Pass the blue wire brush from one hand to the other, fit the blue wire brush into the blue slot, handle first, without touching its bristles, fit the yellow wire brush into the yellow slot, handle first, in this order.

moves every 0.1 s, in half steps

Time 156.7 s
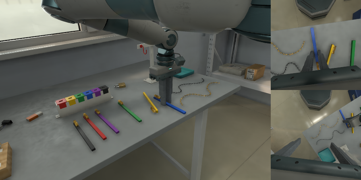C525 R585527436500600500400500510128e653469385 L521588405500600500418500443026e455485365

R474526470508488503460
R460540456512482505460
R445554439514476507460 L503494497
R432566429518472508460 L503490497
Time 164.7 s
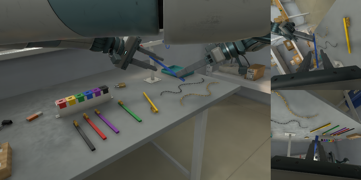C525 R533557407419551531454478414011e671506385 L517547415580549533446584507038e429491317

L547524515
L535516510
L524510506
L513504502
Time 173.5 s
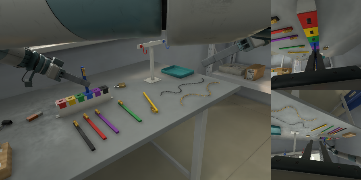C525 R554545398419550531454478414026e693498380 L439563416564564544444499583007e428493313

hold
hold
hold
hold
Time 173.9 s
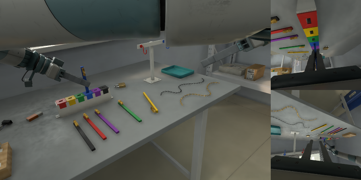C525 R554545398419550531454478414026e693498380 L439563417564564543444499583007e428493313

L503498497500500500531
hold
hold
hold
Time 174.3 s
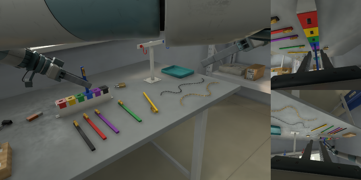C525 R554545398419550531454478414026e693498380 L439564416564564543444500583038e428493313

hold
L502496499
L500494497
L497492497
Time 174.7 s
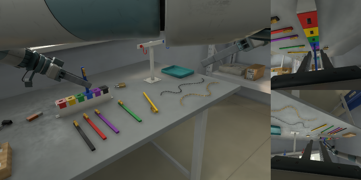C525 R554545398419550531454478414026e693498380 L439564416564564543444500583038e428493313

L489484491
L479474481
L468466469500502503500
L462462459500504506500
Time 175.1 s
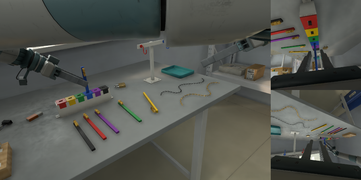C525 R554545398419550531454478414026e693498380 L435560414563564543444499583038e428493311

L464468449500508513500
L473482441503514521500
L488500437505520530500
L501516436504526536500
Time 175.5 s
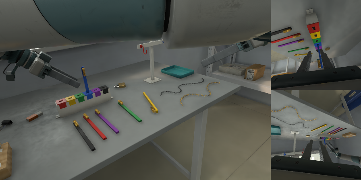C525 R554545398419550531454478414026e693498380 L431558405559571539451492587038e427493304

L512526443505530540500
L518530450505532540500
L524528461507534539500
L530528467507536539500
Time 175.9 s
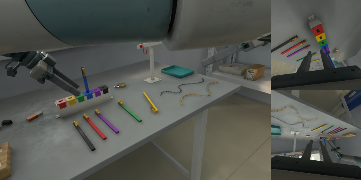C525 R554545398419550531454478414026e693498380 L434563398549581532470481593038e426492296

L533526477508536538500
L538524486508536538500
L541522496509538535500
L545520504509538535500
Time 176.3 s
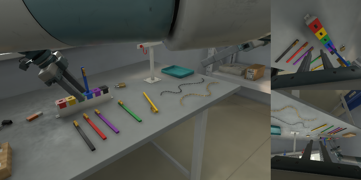C525 R554545398419550531454478414026e693498380 L439567396537589528494473596038e426492294

L549518508510540533500
L553516515510540533500
L557516520512540532500
L559516523512540532500
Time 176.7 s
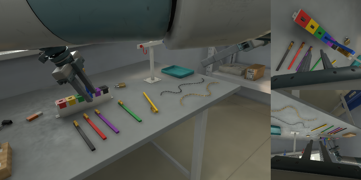C525 R554545398419550531454478414026e693498380 L447570398527593526519469593038e426492297

L563514528512540532500
L566512531513540531500
L568510534513540531500
L572508535515540530500
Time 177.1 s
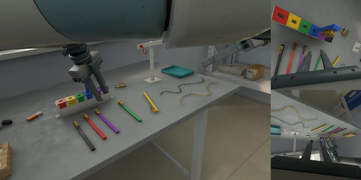C525 R554545398419550531454478414026e693498380 L457573404516595527544468584038e427492303

L575508536516540531500
L577506534516540531500
L578506533516538531500
L581504533516538531500
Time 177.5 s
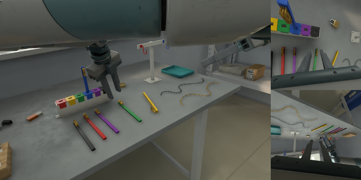C525 R554545398419550531454478414026e693498380 L469574409506594532566472569038e428492311

L584502531517538533500
L586502527517538533500e516504568
L588500520520536533500e519504571
L590498516520536533500e521502571
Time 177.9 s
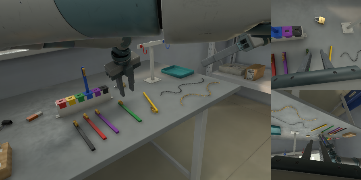C525 R554545398419550531454478414026e693498380 L482575414497591541583479552038e431493322

L590496507521534534500
L592494500521532534500
L589494490521530534500
L584494484522526531500
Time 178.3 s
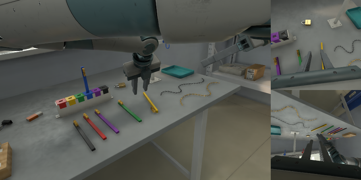C525 R554545398419550531454478414026e693498380 L496575414489585552593491535038e434495333

L569494483518520527500
L551494486514514520500
L533496490508510512500
L518496493505506506500
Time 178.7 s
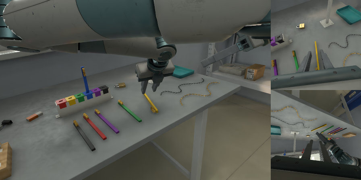C525 R554545398419550531454478414026e693498380 L504574412484579559596499526038e439497341

hold
hold
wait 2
L503506495
L505516488
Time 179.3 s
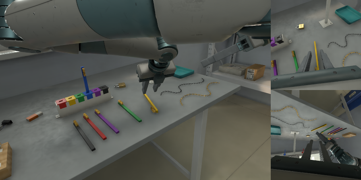C525 R554545398419550531454478414026e693498380 L504574412484579560597500526038e439498342

L507534478
L509546471
L508554469
L508552469
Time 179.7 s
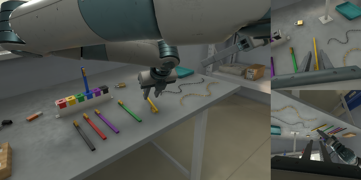C525 R554545398419550531454478414026e693498380 L505581408484579560597500526038e440501343

L506538476
L504524483
hold
L503506495
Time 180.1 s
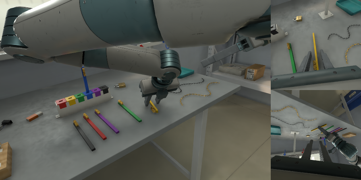C525 R554545398419550531454478414026e693498380 L506586406484579560597500526038e440504343

hold
hold
hold
L500496497500500500462
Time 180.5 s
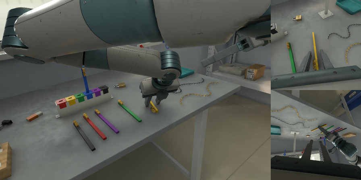C525 R554545398419550531454478414026e693498380 L506587405484579560597500526038e440504343

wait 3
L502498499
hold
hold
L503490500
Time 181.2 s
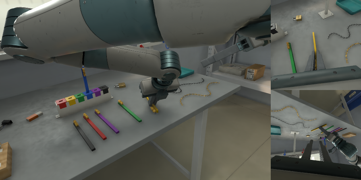C525 R554545398419550531454478414026e693498380 L506587405485579560597500526007e440504343

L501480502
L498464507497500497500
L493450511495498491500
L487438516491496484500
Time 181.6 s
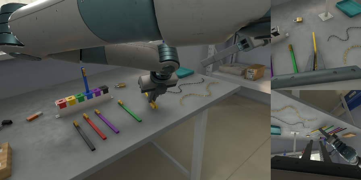C525 R554545398419550531454478414026e693498380 L505582407486580558596498526007e439502342

L482432518486492475500
L476430518481490466500
L472432516479488460500
L467434510478484459500
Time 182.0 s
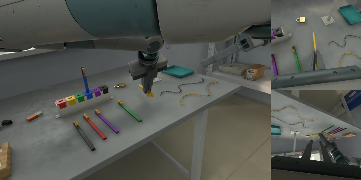C525 R554545398419550531454478414026e693498380 L501572410498587549593484532007e434495332

L463436506476482457500
L459438498475478458500
L454438492473476460500
L451440486475474461500
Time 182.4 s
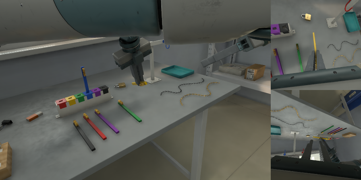C525 R554545398419550531454478414026e693498380 L494563410513592538583470546007e430492322

L448442482476472463500
L445446479474470464500
L441448477474468467500
L438450474474466467500
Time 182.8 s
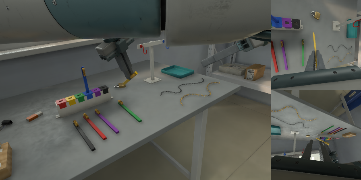C525 R554545398419550531454478414026e693498380 L485554406525593528568462563007e428491313

L437452472476464468500
L434454472477464470500
L431458472475464471500
L430460473477462473500
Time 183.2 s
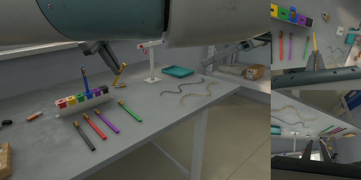C525 R554545398419550531454478414026e693498380 L474548402536591522547462580007e427490306

L428462474477462473500
L427464476479460473500
Re497500500 L427468476479460473500e498510473
L424470478479458473500
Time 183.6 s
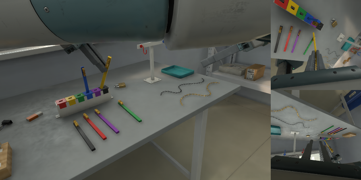C525 R554545398419550531454478414026e693498380 L463543399545587521523467592007e427491301

L423472481481460472500
L422474485481458472500
L421478488484458472500
L421480494484458472500
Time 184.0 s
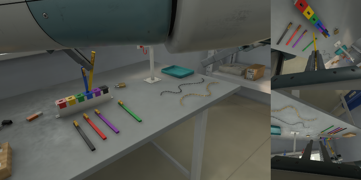C525 R554545398419550531454478414026e693498380 L450539397553581523496475597007e426492297

L421482499487458472500
L420484505487458472500
L418486509488458471500
L418490515488460471500
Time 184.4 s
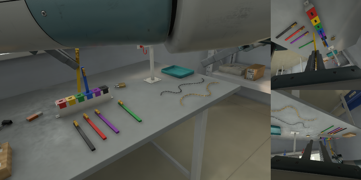C525 R554545398419550531454478414026e693498380 L437537398560574530471485595007e426492297

L418492520490460469500
L421498525492462470500
L427504525494464471500
L441510524496470477500
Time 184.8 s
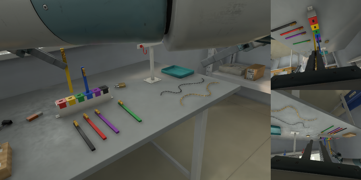C525 R554545398419550531454478414026e693498380 L425537402565565539451496587007e427491302

L456518519496476483500
L475522511
L488522505
L497516500
